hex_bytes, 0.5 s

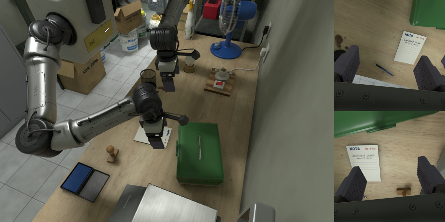R -26 584 407, 19 98 -2, -11 0 -99, 88. L 20 506 611, 18 98 -2, -19 2 -98, 94. Base. Camera 750, 0 75 66, 100 0 0

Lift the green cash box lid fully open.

84E7949C781382D7B6105662A35C9B8309476C3000800800800
